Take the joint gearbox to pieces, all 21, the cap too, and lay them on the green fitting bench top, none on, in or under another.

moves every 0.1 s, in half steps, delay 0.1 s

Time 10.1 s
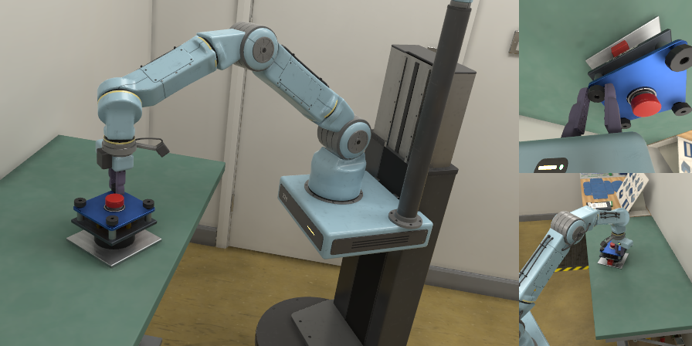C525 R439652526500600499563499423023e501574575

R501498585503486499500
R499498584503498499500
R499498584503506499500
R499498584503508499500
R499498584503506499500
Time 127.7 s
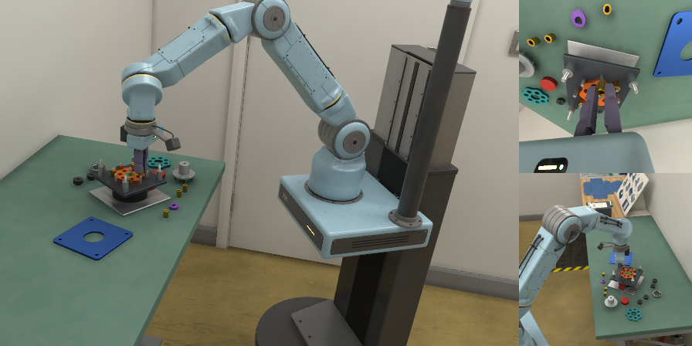C525 R445650548500600500469500405011e507563588

R500500500
R502500496
R510500474
R518502449
R526520428e496516467
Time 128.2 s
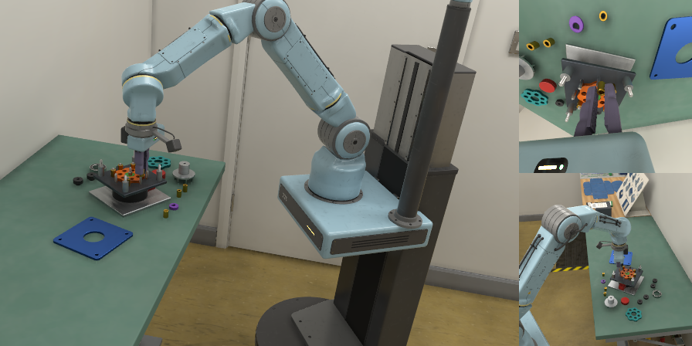C525 R447650543500600500469500405011e507563585

R531542417
R529562423
R525572434
R514566462
R505550485
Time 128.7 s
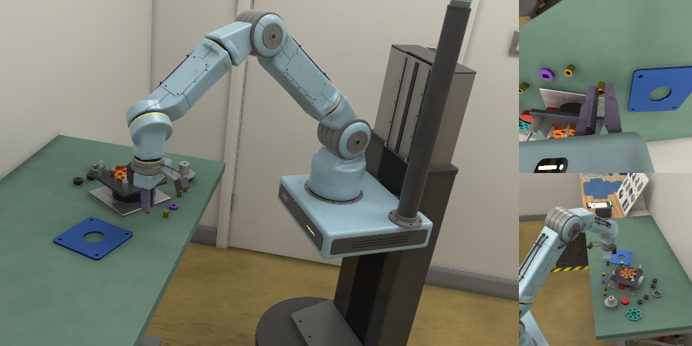C525 R454666525500600500469500405011e504572573

R502530496
R501516498
R500504500
R500502500500498500510
R500502500500500500509
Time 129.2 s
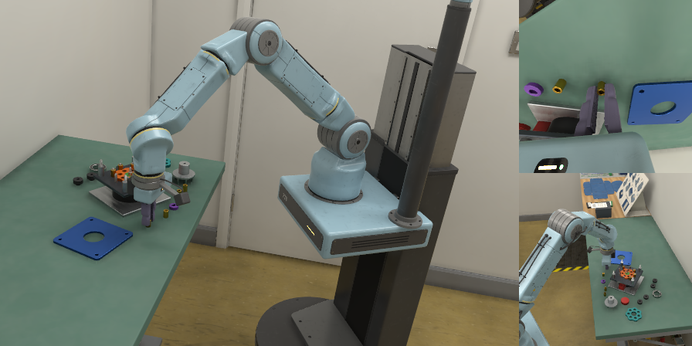C525 R454670525500600500469500405015e503574572

R499500502500500500500
hold
R500500500
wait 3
R499498497
R498492495
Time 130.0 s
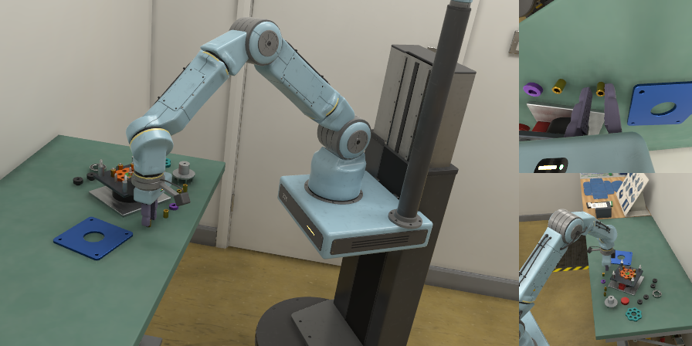C525 R454670525500600500469500405020e503574572

R499468497
R496442505
R488420521
R478414536
R467426555
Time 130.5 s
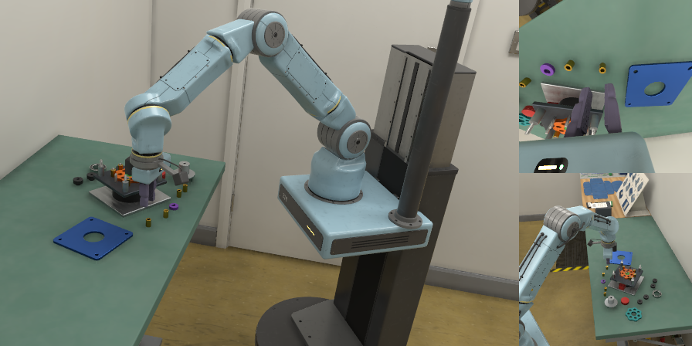C525 R451654528500600500469500405020e507568577

R454444571
R446464583
R446480587
R443494590
R447506586
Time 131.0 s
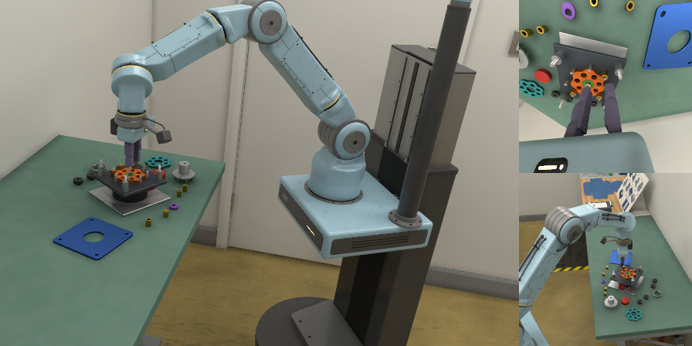C525 R437645550500600500469500405020e504566588

R457514570
R468516553
R482510529e484510519
hold
hold
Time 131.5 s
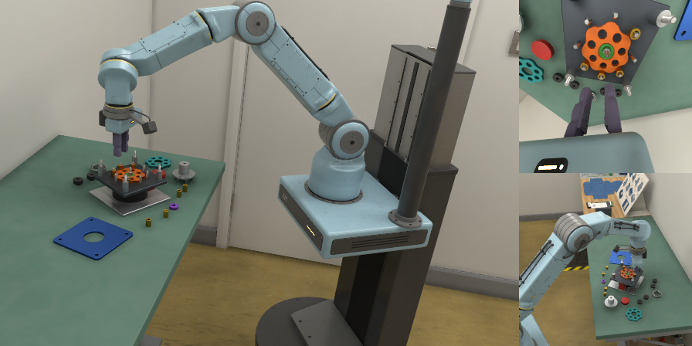C525 R430648562500600500469500405020e499568594

hold
hold
R500516500
R498532499
R498536499
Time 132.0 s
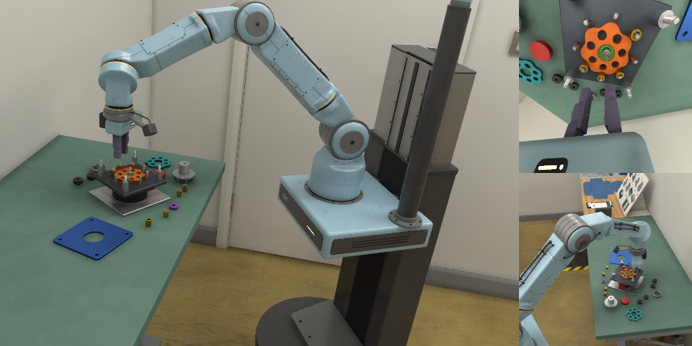C525 R430651562500600500469500405020e498569594

R501532498
R501526498
R500518500
R500508504
R502504505
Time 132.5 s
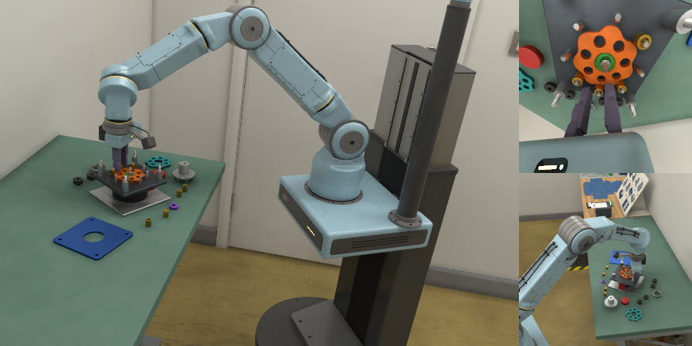C525 R430657562500600500469500405020e496571594

hold
hold
R500498500500500500488
hold
hold
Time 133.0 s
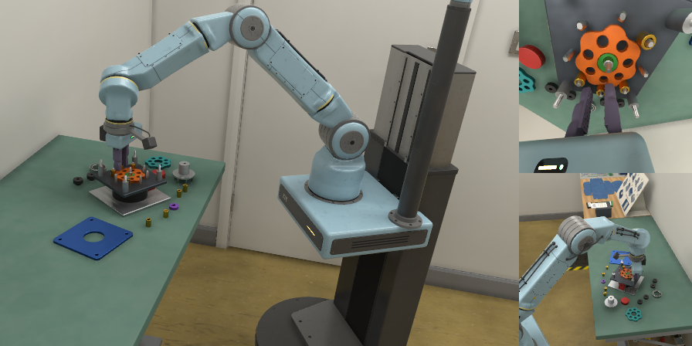C525 R430657562500600500469500405011e496571594

hold
R500498500
R500490500500500500497
R500478500500500500497
R500470500501500498497
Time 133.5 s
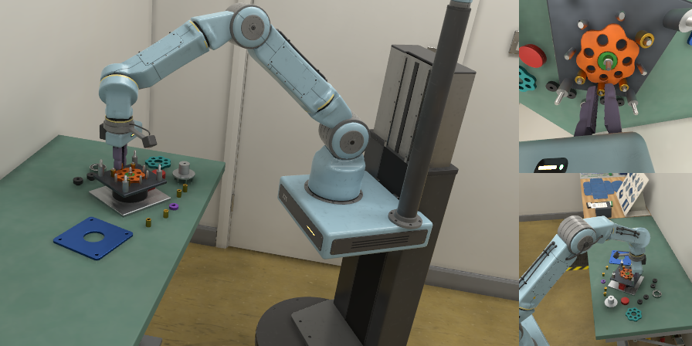C525 R430655562500600500469500405011e497570594

R500470500501500498504
R500480500500500500500
hold
hold
hold
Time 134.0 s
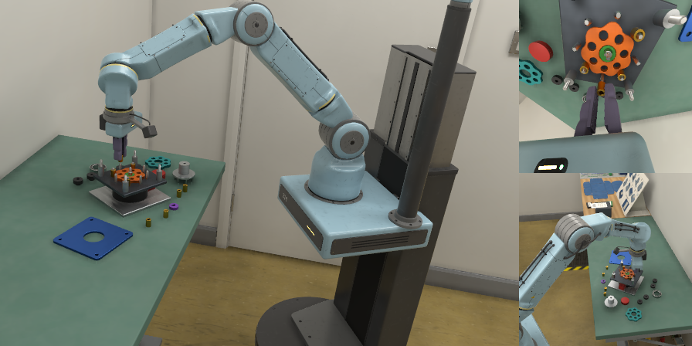C525 R430651562500600500469500405011e498569594

R516486481
R534476461
R552482439
R564500424
R570516420
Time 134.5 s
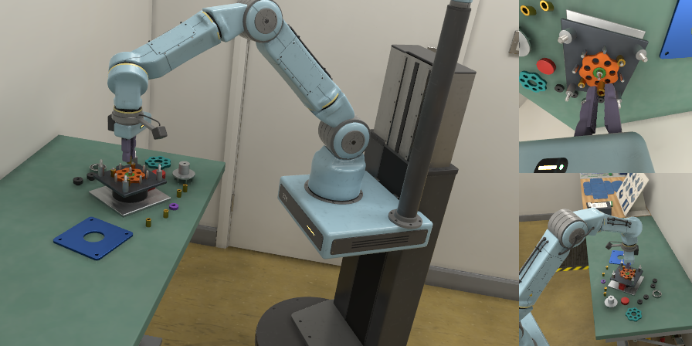C525 R440648550500600500469500405011e505565589

R570524420
R567534421
R565546425
R555560438
R545570448
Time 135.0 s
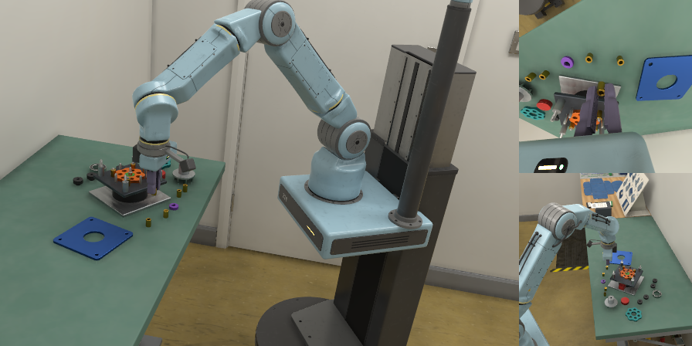C525 R458659530500600500469500405011e509565577

R526566468e485524475
R512552488
R503532499
R501516498
hold
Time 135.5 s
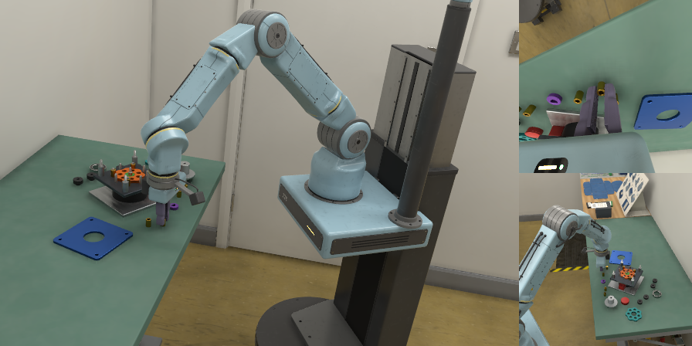C525 R462671526500600500469500405011e506570573

R500500500500500500510
R500500500500500500509
hold
hold
hold
